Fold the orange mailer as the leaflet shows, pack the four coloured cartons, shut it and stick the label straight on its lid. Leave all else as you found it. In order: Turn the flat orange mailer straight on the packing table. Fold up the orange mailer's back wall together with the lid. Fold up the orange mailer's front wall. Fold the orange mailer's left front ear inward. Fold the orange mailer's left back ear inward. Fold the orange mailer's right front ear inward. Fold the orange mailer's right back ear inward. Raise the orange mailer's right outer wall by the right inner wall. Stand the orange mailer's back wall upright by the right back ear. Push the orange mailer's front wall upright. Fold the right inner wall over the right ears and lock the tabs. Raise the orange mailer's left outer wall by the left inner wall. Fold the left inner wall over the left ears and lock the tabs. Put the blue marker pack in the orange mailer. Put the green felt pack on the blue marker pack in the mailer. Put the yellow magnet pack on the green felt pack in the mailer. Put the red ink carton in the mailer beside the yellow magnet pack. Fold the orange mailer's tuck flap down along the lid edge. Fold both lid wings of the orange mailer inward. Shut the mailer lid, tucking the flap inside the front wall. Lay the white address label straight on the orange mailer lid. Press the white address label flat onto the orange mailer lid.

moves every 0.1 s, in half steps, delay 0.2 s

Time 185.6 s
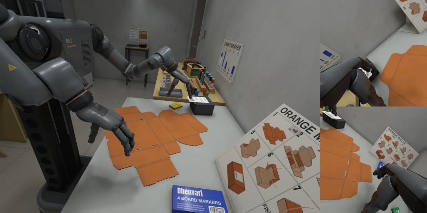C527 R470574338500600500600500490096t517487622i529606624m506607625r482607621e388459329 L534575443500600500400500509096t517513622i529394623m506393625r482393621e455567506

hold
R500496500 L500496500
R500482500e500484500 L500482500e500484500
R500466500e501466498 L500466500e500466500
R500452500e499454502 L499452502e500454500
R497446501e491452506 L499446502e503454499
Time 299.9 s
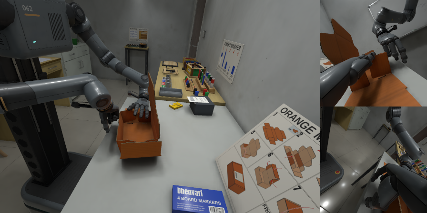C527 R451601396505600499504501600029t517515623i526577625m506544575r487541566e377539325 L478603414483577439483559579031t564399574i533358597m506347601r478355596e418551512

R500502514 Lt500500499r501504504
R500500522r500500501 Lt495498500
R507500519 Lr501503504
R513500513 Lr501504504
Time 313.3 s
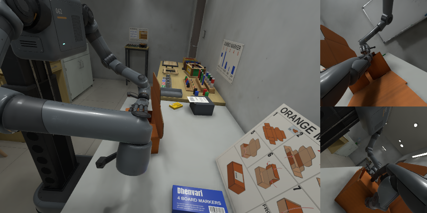C527 R485585362510580559478443580029t517515623i526578626m506544575r487541567e408529317 L480604414492580440490559580027t553396574i533358597m506347601r478355597e420555517

Rt500501501 Lr501501501
Lr501501501
R503504499i500496500 Lr501501501
R502508497497502501500t500500499i500495500 Lr501501500
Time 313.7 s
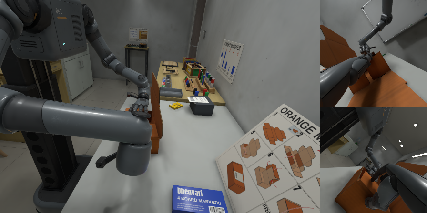C527 R485585362510580559478443580029t517515624i526578625m506544575r487541567e408529317 L480604414493580440491559580026t553395573i533358597m506347601r478356598e420555517

R503510495496502502500 Lr501501500
R503510495i499495500 Lt500501500r501500499
R503512495498500503500t500503500i500498500r500500499 Lr501500498
R503512495498500503500t501508500i500494499m500500499r500500498 Lt500500501r501500498
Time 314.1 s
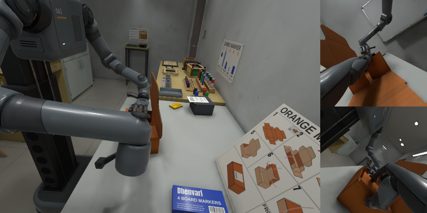C527 R485586361510581558480445581028t517515623i526575625m506544575r487541567e408529317 L480604414493580440491559580026t553395573i533358597m506347601r478358600e420555517

R505512496497500505500m500500497r500500497 Lt501500501r501499497
R504512498497500505500t500507500i499493499r500500497 Lr501499497
R504512498497500505500i499493499m500500497 Lt498500500r501498495
R504512498497500505500i499492499 Lt499500500r500497494
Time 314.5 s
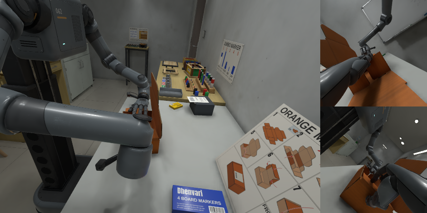C527 R485588360507582556481446582021t517520623i526573625m506544572r487541564e410529317 L480604414493580440491559580027t554396574i533358597m506347601r478357599e420555517

R506512499497500505500t501504499r500500499 Lt499500500r500497493
R506510499497502505500t501505499i500493499 Lt498499500r500497493
R506510499t501505499 Lr500497494
R503508499499500504500 Lr501501499
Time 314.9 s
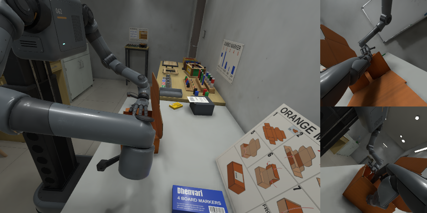C527 R486589360505584555483447583017t517523623i526569625m506544571r487541563e411529318 L480604414492580441490559580026t552395574i533358597m506347601r478354594e420555517

R503508499 Lt500501500r501500500
R503508499498500503500t500503500i499494499 Lt501501500r501501501
R503508499 Lt500501500r501500501
R504506498 Lt499500500r501501503
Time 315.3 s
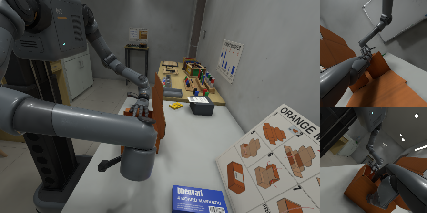C527 R486590359503584554484447583015t517525623i525569624m506544571r487541563e412529318 L480605414491580440489559580026t552395574i533358597m506347601r478353591e420555517

R504508498 Lr501502503
R504508498501500503500i499493499 Lt500499500r501502504
R502508497e507496500 Lt499499500r501502503
R503508495 Lt498499500r501502503
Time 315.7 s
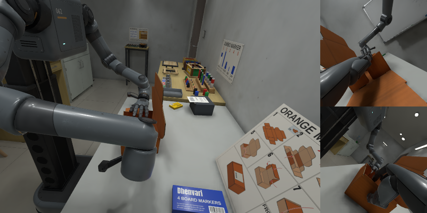C527 R486591359502584554485447584014t517526623i526569625m506544571r487541563e412529318 L480605414491580440489559580027t552396574i533358597m506347601r478353592e420555517

Lt498500500r501502503
Ri499491498 Lt499500500r501502504
Rt500502500i499490498m500500499r500500499 Lr501502504
Rt500503499i499489497 Lt499500500r501503504
